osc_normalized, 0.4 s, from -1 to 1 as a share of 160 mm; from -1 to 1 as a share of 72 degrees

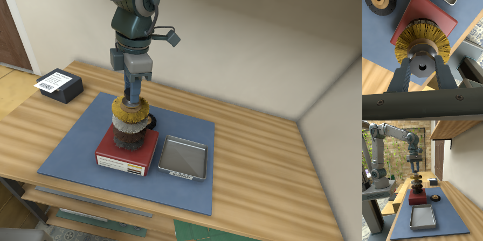R 437 -263 292, 0 0 -100, -89 -46 0, 34. Camera 51 -317 605, 70 -16 -70, -1 -98 22

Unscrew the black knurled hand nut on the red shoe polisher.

[0.000, 0.000, 0.000, 0.003, -0.001, 0.014, 0.10]
